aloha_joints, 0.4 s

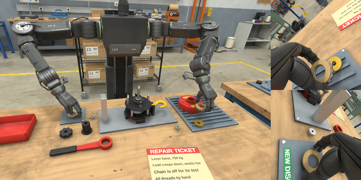R joints 93 84 -125 115 96 -26 -31, 404 -311 25, 0 0 -100, 64 76 0, 64, tips 13 1 105, 20 78 106, 6 77 105, -8 34 56, -17 33 50. L joints 102 58 -124 105 51 -49 75, 558 291 88, -1 0 -100, -99 -13 1, 49, tips 12 -2 105, 19 -63 105, 6 -63 105, -8 -35 48, -18 -35 43. Torso joints 705. Base. Camera 1068 -187 508, -84 24 -49, 25 97 4
[1.781, 1.013, -2.162, 1.837, 0.885, -0.855, 1.309, 0.60, 0.012, -0.002, 0.105, 0.019, -0.063, 0.105, 0.006, -0.063, 0.105, -0.008, -0.035, 0.048, -0.018, -0.035, 0.043, 1.620, 1.466, -2.186, 2.008, 1.677, -0.455, -0.541, 0.80, 0.013, 0.001, 0.105, 0.020, 0.078, 0.106, 0.006, 0.077, 0.105, -0.008, 0.034, 0.056, -0.017, 0.033, 0.050, 0.705, 0.000, 0.000, 0.000]

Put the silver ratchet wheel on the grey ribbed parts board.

[1.602, 1.049, -2.122, 1.605, 0.928, -0.565, 1.019, 0.41, 0.013, -0.023, 0.104, 0.019, -0.054, 0.103, 0.005, -0.054, 0.103, -0.008, -0.035, 0.047, -0.018, -0.034, 0.043, 1.617, 1.466, -2.181, 2.007, 1.677, -0.457, -0.542, 0.80, 0.012, 0.000, 0.105, 0.020, 0.078, 0.106, 0.006, 0.077, 0.105, -0.008, 0.034, 0.056, -0.017, 0.033, 0.050, 0.705, 0.000, 0.000, 0.000]
